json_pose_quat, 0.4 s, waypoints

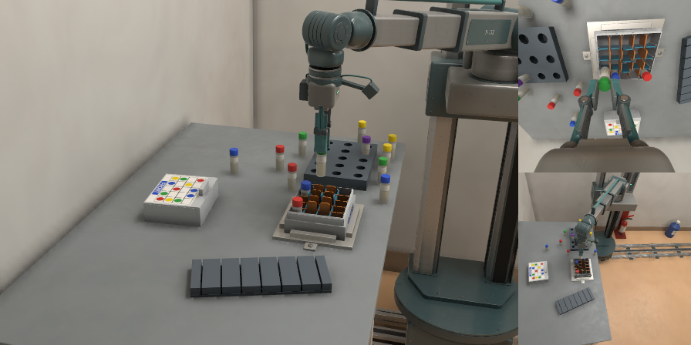R 675 -398 157, 0 0 -100, 100 -3 0, 19. Base. Camera 1866 -237 635, -88 -22 -41, -24 97 0
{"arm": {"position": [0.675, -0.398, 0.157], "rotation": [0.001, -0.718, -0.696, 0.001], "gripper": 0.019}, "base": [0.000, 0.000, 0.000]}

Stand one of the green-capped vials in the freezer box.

{"arm": {"position": [0.675, -0.398, 0.132], "rotation": [-0.001, -0.718, -0.697, 0.000], "gripper": 0.014}}
